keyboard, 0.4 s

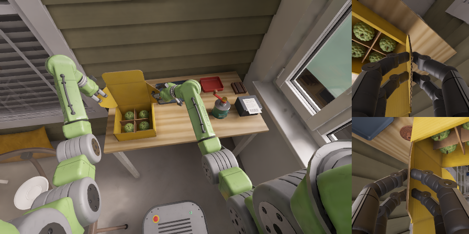R -101 602 564, -63 60 49, -51 15 -85, 0, tips 18 -7 147, 18 7 147, -18 7 147, -18 -7 146. L -378 579 525, 9 94 32, -71 -17 68, 0, tips 18 6 146, 18 -7 145, -18 -7 147, -18 6 146. Base. Camera 810, 0 82 57, 100 0 0

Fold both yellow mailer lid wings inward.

R> a8 f5 s17 i1 e12 j4 L> d11 f4 s15 i2 q14 l4 middle 0 1 0
